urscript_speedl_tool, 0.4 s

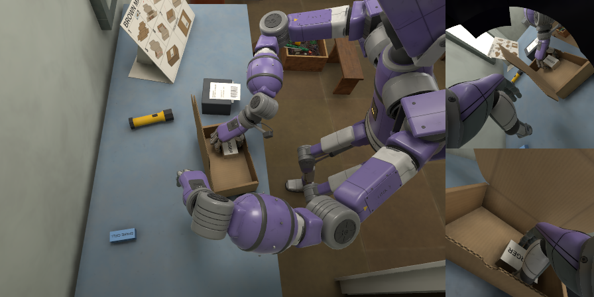R 51 921 484, 0 100 0, -97 0 -23, 61, tips 15 6 125, 21 82 126, 4 81 125, -13 80 122. L -54 725 231, -25 97 -5, 18 0 -98, 63, tips 15 -8 125, 21 -86 125, 4 -86 126, -13 -87 122. Base. Camera 948, 3 89 46, 100 -4 0

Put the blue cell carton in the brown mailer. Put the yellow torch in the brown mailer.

speedl(in_tool([0.000, 0.000, -0.018, 0.00, 0.00, 0.00]), a=5) # right
rq_move(88) # right
set_thumb([0.000, 0.011, 0.000]) # right
set_index([0.000, 0.000, 0.000]) # right
set_middle([0.000, 0.000, 0.000]) # right
set_ring([0.000, 0.000, 0.000]) # right
speedl(in_tool([0.000, 0.000, 0.000, 0.00, 0.00, 0.00]), a=5) # left
rq_move(88) # left
set_thumb([0.000, 0.000, 0.000]) # left
set_index([0.000, 0.000, 0.000]) # left
set_middle([0.000, 0.000, 0.000]) # left
set_ring([0.000, 0.000, 0.000]) # left
set_base([0.000, 0.000, 0.000])
